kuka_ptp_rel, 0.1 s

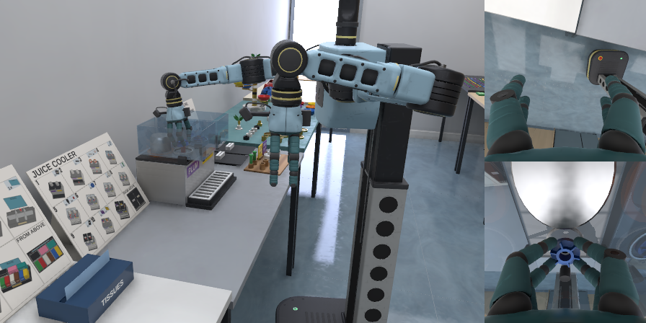R joints 80 9 -82 33 -94 92 -55, 596 -141 223, -16 5 -99, -20 -98 -2, 22, tips 18 -19 130, 19 20 130, -19 20 130, -19 -22 130. L joints 86 124 -73 119 -81 101 -94, 236 528 377, 0 0 -100, 0 -100 0, 112, tips 19 66 131, 19 -66 131, -19 -66 131, -19 66 131. Torso joints 750. Base. Camera 259 1354 677, 7 -94 -33, -100 -8 2

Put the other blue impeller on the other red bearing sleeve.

R: PTP_REL {A1 -0.16, A2 0.18, A3 -0.03, A4 0.44, A5 -0.02, A6 -0.13, A7 0.25}
R: GRIP(7.6)
